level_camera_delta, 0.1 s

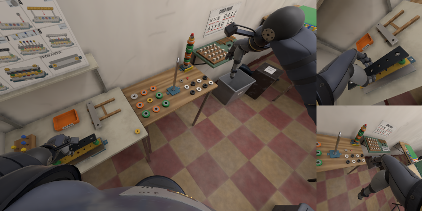R 294 333 432, 0 100 0, 18 0 98, 96, tips 15 -12 123, 21 106 124, 4 106 125, -13 107 122, -28 104 102. L -412 606 181, 0 100 -1, 54 -1 -84, 30, tips 15 -22 124, 24 -67 126, 6 -68 125, -10 -43 56, -22 -42 51. Base. Camera 1521, 0 82 57, 100 0 0

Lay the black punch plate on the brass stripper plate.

R501500500 L501509499500500500485t503473492i498516495m500510496r499500500l501500500 B500500500
